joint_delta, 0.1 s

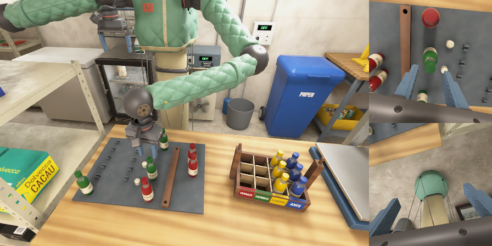R joints 79 43 -75 140 -90 101 -85, 488 -97 398, 0 0 -100, 0 -100 0, 110. L joints 64 33 -73 84 68 -89 44, 873 152 160, 1 0 -100, -8 -100 0, 42. Torso joints 919. Base. Camera 1276 360 643, -77 -14 -62, -18 98 -1

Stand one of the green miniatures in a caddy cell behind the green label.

L487496497489490513495500 B500500500
